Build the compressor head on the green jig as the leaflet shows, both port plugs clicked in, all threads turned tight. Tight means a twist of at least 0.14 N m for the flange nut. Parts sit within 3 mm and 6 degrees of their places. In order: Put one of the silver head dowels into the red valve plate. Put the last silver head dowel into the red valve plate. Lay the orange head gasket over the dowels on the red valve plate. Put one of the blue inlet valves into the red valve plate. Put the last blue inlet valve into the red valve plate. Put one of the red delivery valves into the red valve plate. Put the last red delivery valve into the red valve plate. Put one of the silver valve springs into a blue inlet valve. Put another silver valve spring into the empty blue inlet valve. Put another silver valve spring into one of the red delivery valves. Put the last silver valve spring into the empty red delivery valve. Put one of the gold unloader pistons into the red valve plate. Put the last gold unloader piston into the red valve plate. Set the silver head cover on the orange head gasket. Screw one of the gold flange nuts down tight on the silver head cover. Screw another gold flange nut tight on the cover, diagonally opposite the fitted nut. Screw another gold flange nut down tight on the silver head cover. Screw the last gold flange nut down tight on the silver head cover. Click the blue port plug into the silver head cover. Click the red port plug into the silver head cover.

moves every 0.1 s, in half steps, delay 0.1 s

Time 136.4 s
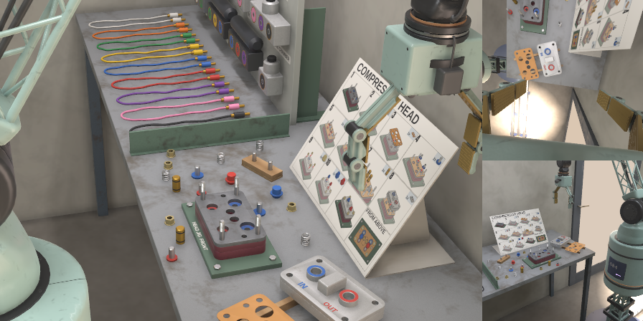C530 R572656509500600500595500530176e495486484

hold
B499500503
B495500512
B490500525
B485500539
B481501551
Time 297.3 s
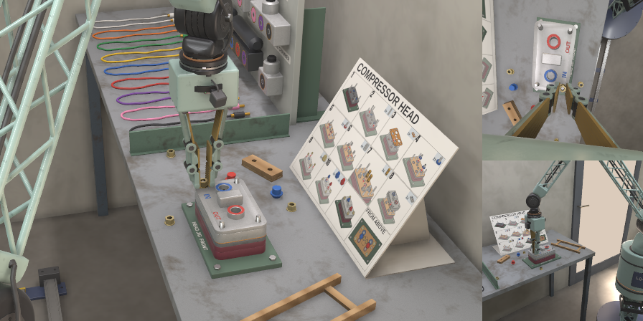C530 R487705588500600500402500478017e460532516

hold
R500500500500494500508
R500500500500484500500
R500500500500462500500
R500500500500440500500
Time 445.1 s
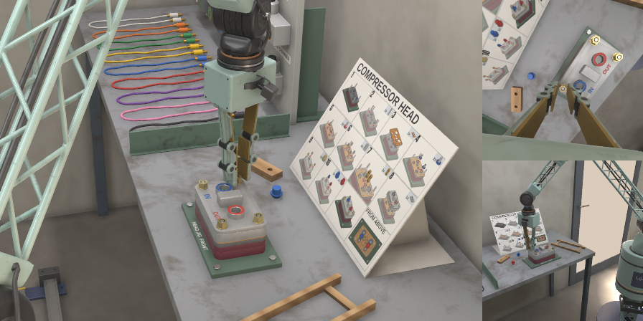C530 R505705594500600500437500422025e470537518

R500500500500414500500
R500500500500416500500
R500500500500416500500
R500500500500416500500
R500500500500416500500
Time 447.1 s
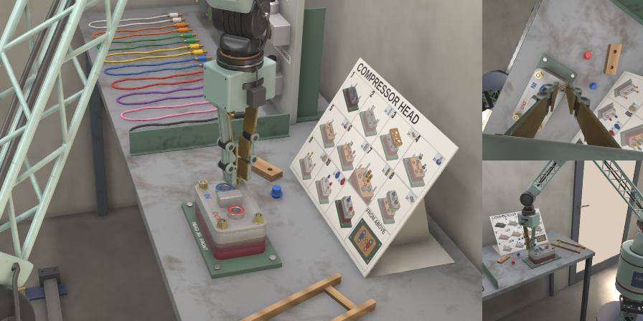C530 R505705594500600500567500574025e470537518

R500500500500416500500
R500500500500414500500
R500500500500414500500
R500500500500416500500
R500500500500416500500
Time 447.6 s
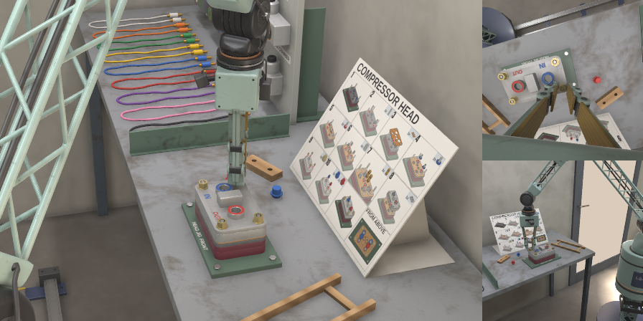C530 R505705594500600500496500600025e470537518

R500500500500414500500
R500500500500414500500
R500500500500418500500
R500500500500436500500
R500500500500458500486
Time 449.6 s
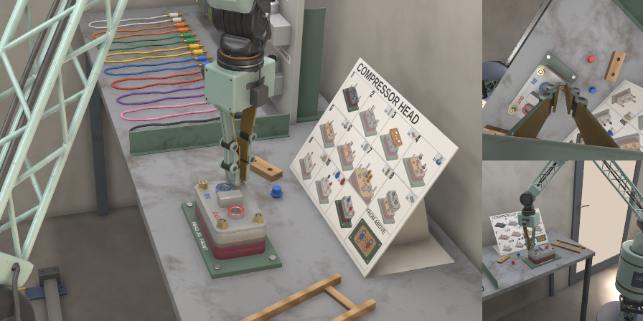C530 R505706594500600500578500563016e470537518

R500500500500584500500
R500500502500582500500
R500500502500582500500
R500500502500584500500
R500500502500584500500
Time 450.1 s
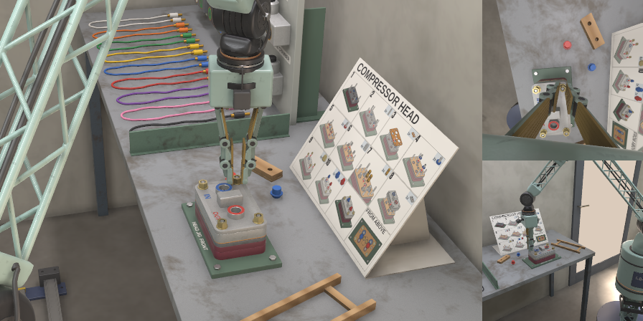C530 R505706593500600500600500492016e470537518

R500500502500582500500
R500500502500582500500
R500500502500582500500
R500500502500584500500
R502500502500584500500
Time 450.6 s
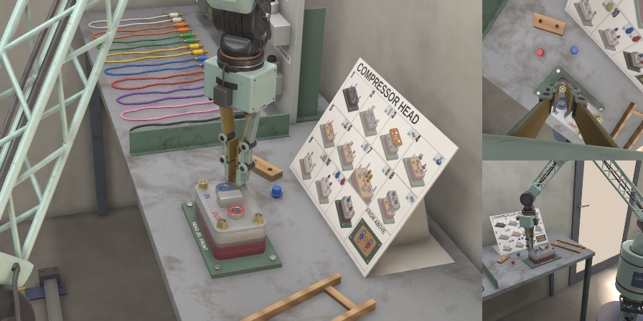C530 R505706594500600500567500426016e470537518

R502500502500582500500
R500500502500582500500
R500500502500582500500
R500500502500580500500
R502500500500556500500
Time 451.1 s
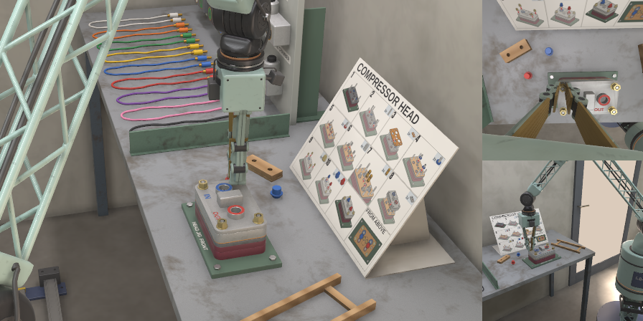C530 R505706594500600500499500400016e470537518

R502500500500524500500
hold
hold
R500500502500534500500
R500500502498568500500
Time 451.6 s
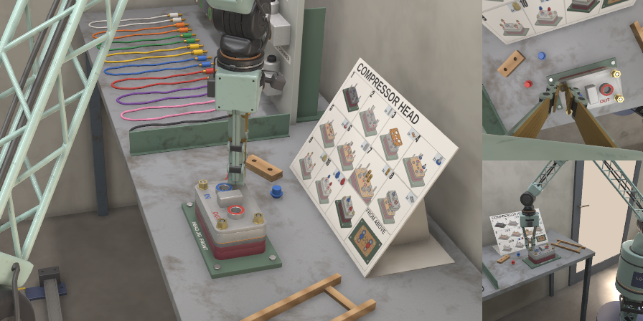C530 R505706594500600500480500402016e470537518

R500500500498586500500
R502500500500586500500
R502500500502586500500
R500500500500586500500
R500500500500586500500
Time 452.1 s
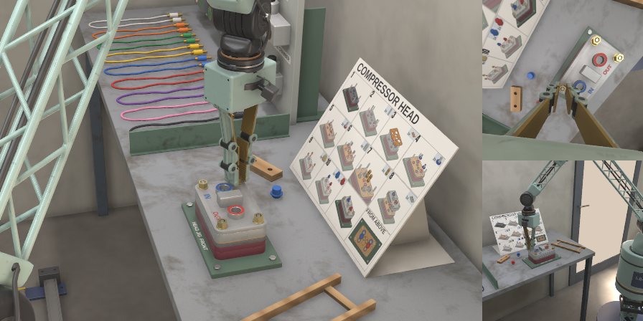C530 R505706594500600500417500444017e470537518

R500500500500586500500
R500500500500588500500
R500500500500590500500
R500500500500578500500
R500500500500546500500
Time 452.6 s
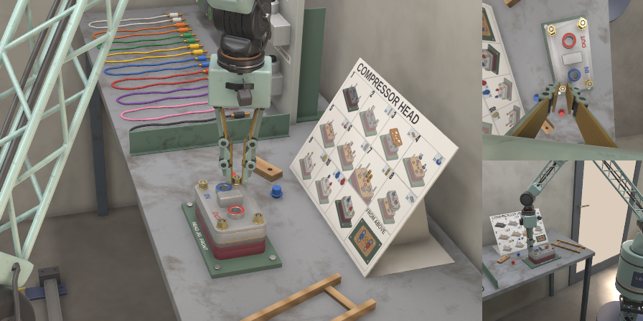C530 R505706594500600500401500516018e470537518

R500500500498516500500
hold
hold
R500500500502498500510
R500500500502498500508
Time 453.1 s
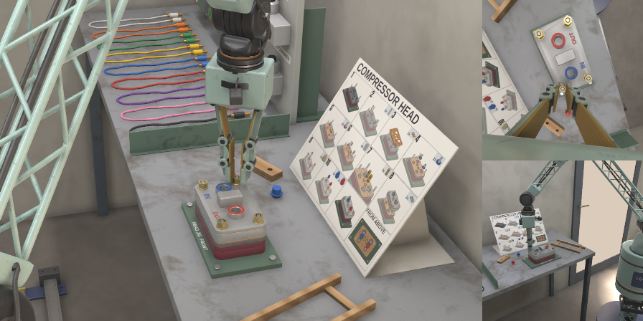C530 R505706594500600500403500523019e470537519

hold
hold
R500496500
R500482500
R504468502
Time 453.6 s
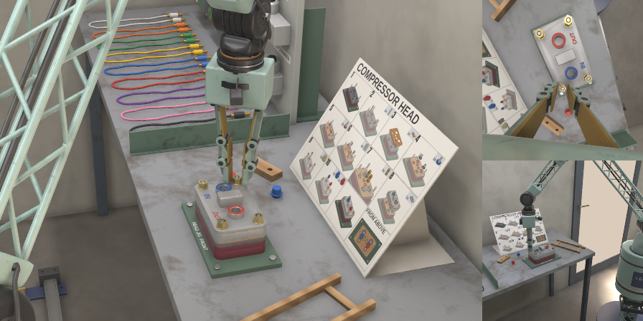C530 R505704594500600500403500523025e470536518

R511462509500494500500
R526470519500486500515
R542490534498476500500
R555512545500468500500
R558532550500462500500
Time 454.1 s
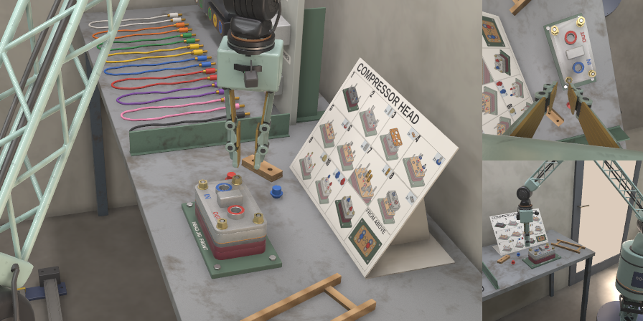C530 R513699600500600500400500507041e473539519

R557536546500462500500
R555542543502462498500
R549550539502464498500
R536552531502470498500
R522548521502480498500
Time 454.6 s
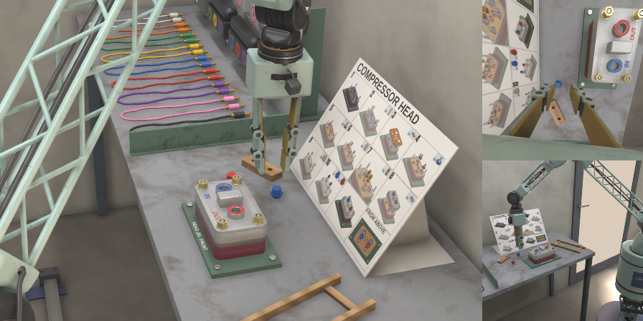C530 R525710610499600498403498475040e483554529

R509536509
R504522502
hold
R500502500502500498500
hold
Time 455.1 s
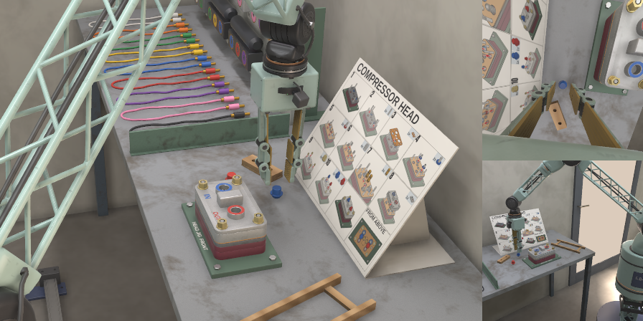C530 R527716612500600499404499471040e484557531

hold
hold
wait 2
R500508500
R500518500
R500530500
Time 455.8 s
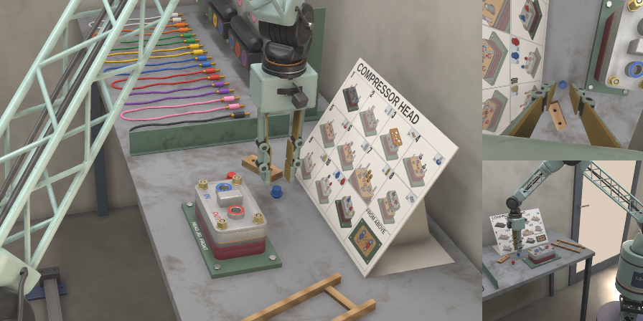C530 R527717612500600500404500471040e484557532

R498534498
R498530498
R500520500
R500510500
R500504500
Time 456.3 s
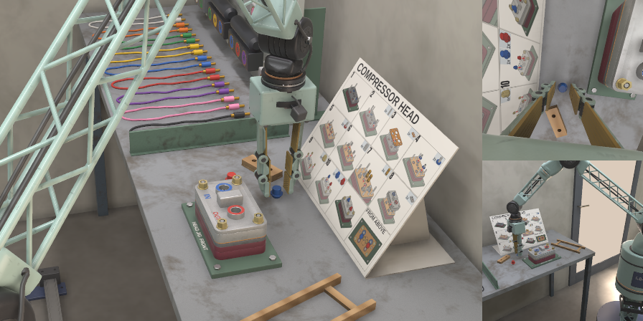C530 R527724612500600500404500471040e485561534

hold
R500500500
R500500500500498500475
hold
R500500500500500500500
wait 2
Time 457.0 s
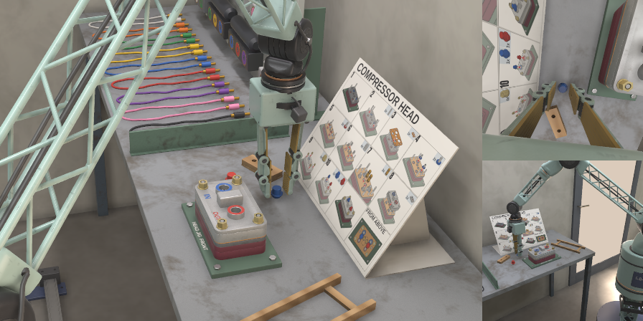C530 R527724612500600500404500471025e485561534

hold
hold
R500500500500500500496
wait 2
R500482500
R496462498
R486430486
R473414474
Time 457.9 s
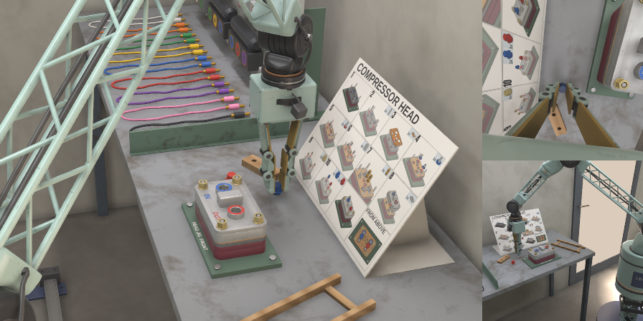C530 R526719611500600500404500471019e483556531

R457408458
R443420444
R430438433
R427448428
R427464428
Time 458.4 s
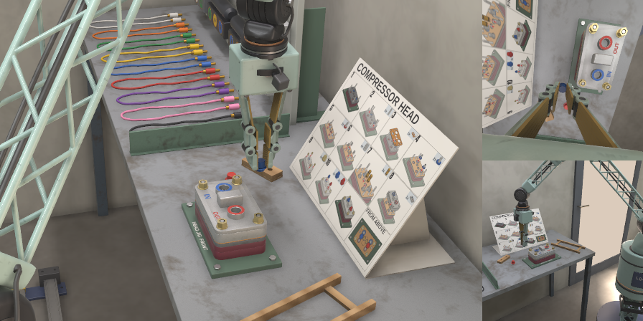C530 R513698598501600502404502471019e471535515

R430478435
R444504446
R462522463
R480530481
R493524493
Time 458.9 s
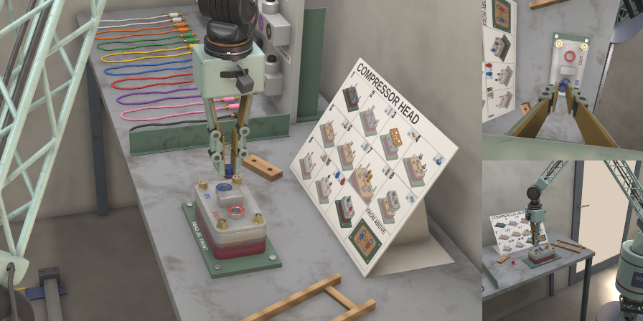C530 R499697584501600501404501471019e465528509

R500514500
hold
hold
hold
hold
hold
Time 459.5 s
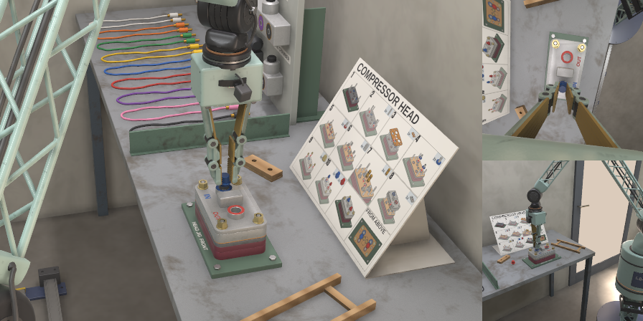C530 R498700584500600500404500471019e465529510

hold
R500502500
R498506500
R498514500
R500520500
R500522500
R500522500
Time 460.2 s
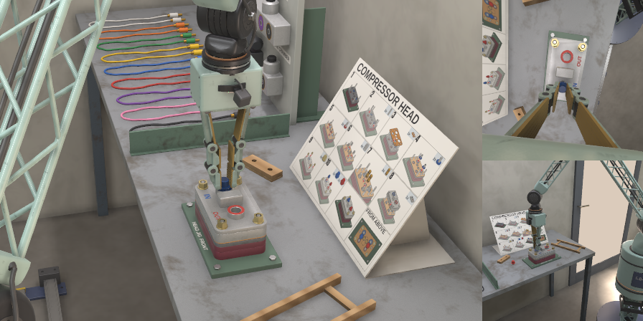C530 R498703584500600500404500471019e466531512

R500520500
R500524500
hold
hold
R500510500
R500498500
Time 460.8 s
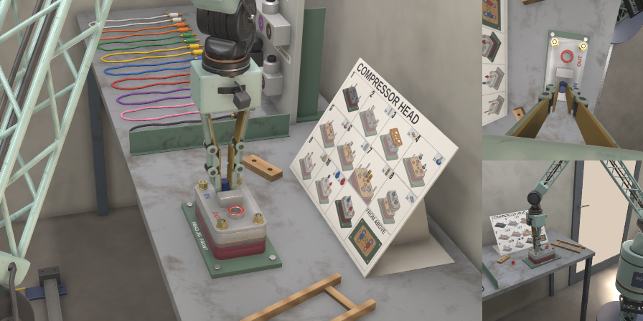C530 R498703584500600500404500471019e466531512

R500494500
hold
hold
R500496500
R500500500500500500510
R500500500500500500509
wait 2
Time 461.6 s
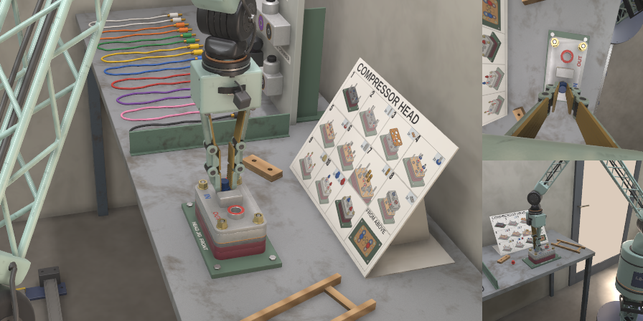C530 R498703584500600500404500471029e466531512

R500498500
R500486500
R500470500
R501452506
R502448518500500500512
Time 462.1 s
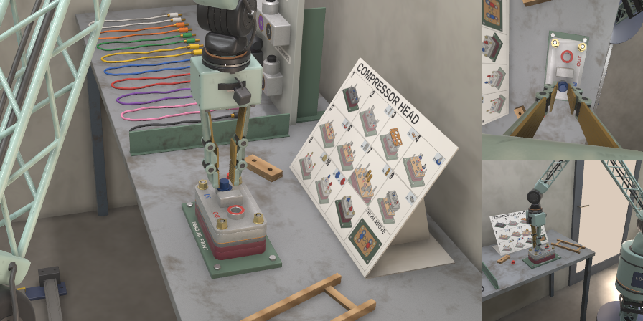C530 R498699584500600500404500471028e465528509

R504464547
R507488573
R508516594
R509534600
R511548600
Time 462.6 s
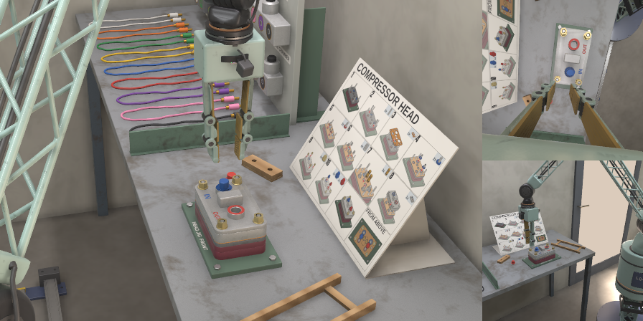C530 R499694600500600499404500471040e465536519

R510554596
R507558588
R507562573
R506562551
R504556531
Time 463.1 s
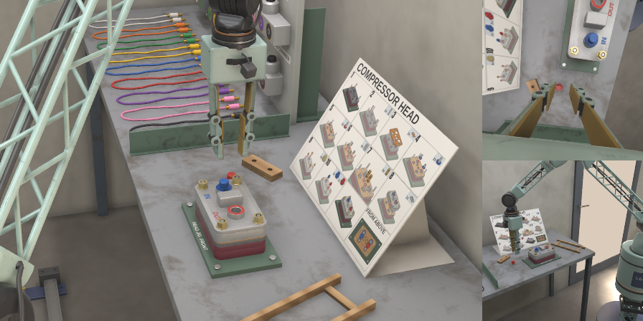C530 R502708622500600498404499471040e468554536

R502540514
R501526506
R500512500
hold
hold
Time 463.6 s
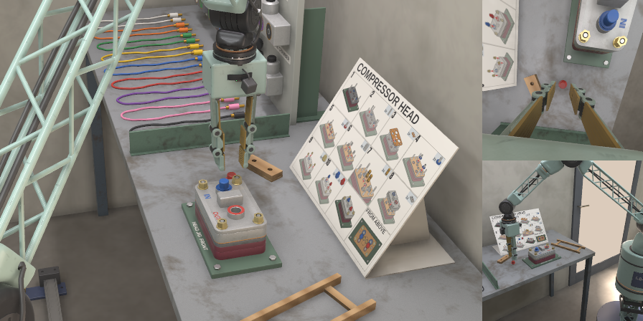C530 R502716625500600500404500471040e469558539

hold
hold
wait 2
R500508500
R500518500
R500530500
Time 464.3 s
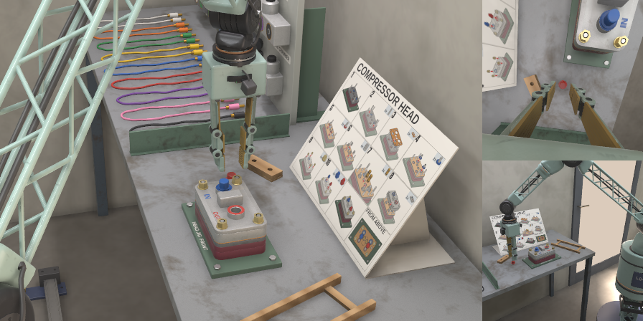C530 R502717625500600500404500471040e469558539

R500534500
R500530500
R500520500
R500508500
R500504500
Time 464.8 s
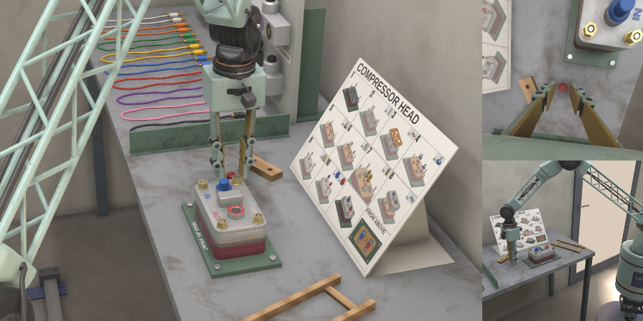C530 R502723625500600500404500471040e470562541

hold
R500500500500500500476
hold
hold
hold
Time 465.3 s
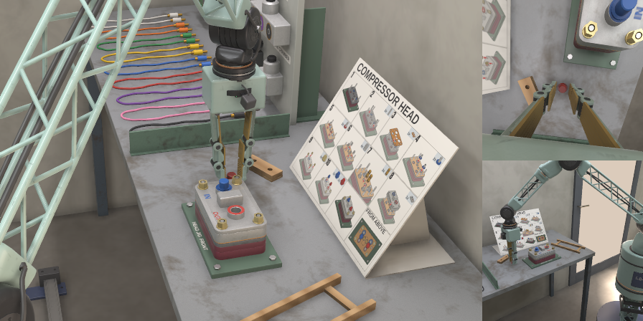C530 R502724625500600500404500471021e470562541

hold
hold
hold
R500500502500500500496
hold
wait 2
